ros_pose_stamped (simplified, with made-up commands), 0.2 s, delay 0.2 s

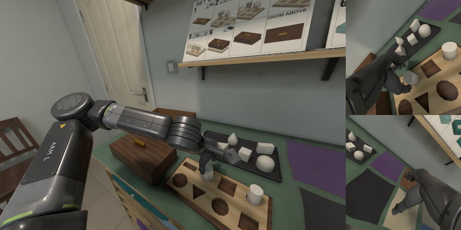R 440 -320 284, 0 0 -100, 100 0 0, 96, tips 15 -12 123, 21 106 124, 4 106 125, -13 107 122, -28 104 102. L 461 145 79, 3 2 -100, -99 11 -3, 57, tips 15 -11 124, 23 -83 125, 6 -83 125, -10 -41 66, -21 -39 59. Base. Head 34 17. Camera 162 52 429, 72 54 -43, 56 -82 -10
right_pose: {position: {x: 0.4404, y: -0.3196, z: 0.2839}, orientation: {x: -0.707, y: -0.707, z: 0.000, w: 0.001}}
right_gripper: {position: 0.0960}
right_thumb: {thumb_x: 0.0149, thumb_y: -0.0120, thumb_z: 0.1231}
right_index: {index_x: 0.0211, index_y: 0.1056, index_z: 0.1242}
right_middle: {middle_x: 0.0039, middle_y: 0.1063, middle_z: 0.1253}
right_ring: {ring_x: -0.0125, ring_y: 0.1067, ring_z: 0.1216}
right_little: {little_x: -0.0282, little_y: 0.1044, little_z: 0.1022}
left_pose: {position: {x: 0.4614, y: 0.1449, z: 0.0790}, orientation: {x: -0.666, y: 0.745, z: -0.002, w: 0.019}}
left_gripper: {position: 0.0571}
left_thumb: {thumb_x: 0.0146, thumb_y: -0.0106, thumb_z: 0.1243}
left_index: {index_x: 0.0235, index_y: -0.0826, index_z: 0.1253}
left_middle: {middle_x: 0.0064, middle_y: -0.0829, middle_z: 0.1251}
left_ring: {ring_x: -0.0098, ring_y: -0.0406, ring_z: 0.0656}
left_little: {little_x: -0.0210, little_y: -0.0389, little_z: 0.0595}
base: {forward: 0.0000, left: 0.0000, turn_left: 0.000}
head: {pan: 0.602, tilt: 0.300}

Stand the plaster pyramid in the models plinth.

left_pose: {position: {x: 0.4725, y: 0.1493, z: 0.0960}, orientation: {x: -0.665, y: 0.747, z: -0.002, w: 0.019}}
left_gripper: {position: 0.0569}
left_thumb: {thumb_x: 0.0147, thumb_y: -0.0103, thumb_z: 0.1243}
left_index: {index_x: 0.0234, index_y: -0.0822, index_z: 0.1253}
left_middle: {middle_x: 0.0064, middle_y: -0.0830, middle_z: 0.1250}
left_ring: {ring_x: -0.0098, ring_y: -0.0407, ring_z: 0.0656}
left_little: {little_x: -0.0208, little_y: -0.0389, little_z: 0.0595}
base: {forward: 0.0000, left: 0.0001, turn_left: 0.000}
